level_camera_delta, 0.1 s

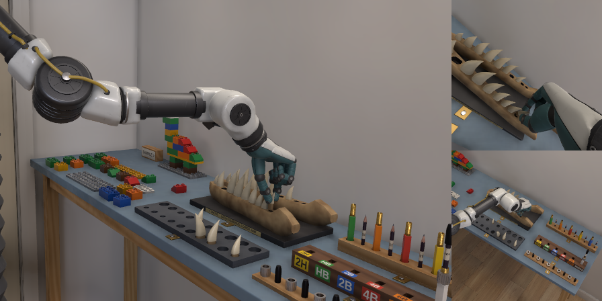R 113 305 1028, 12 99 -4, 78 -7 62, 0, tips 15 37 124, 16 56 126, 7 44 66, -10 41 59, -21 41 53. Base. Camera 1195, 1 20 98, 100 -4 0

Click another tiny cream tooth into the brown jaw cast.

R500504498502500499501t501505498i501494498m500500500r500500500l500500500 B500500500
